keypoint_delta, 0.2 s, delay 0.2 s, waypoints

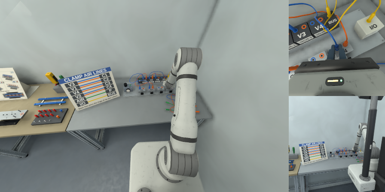R 250 684 733, 20 73 66, 96 0 -28, 12. Base. Camera 755, 0 76 65, 100 0 0

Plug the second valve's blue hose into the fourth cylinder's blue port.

R500515500511502496489502502 B500500500
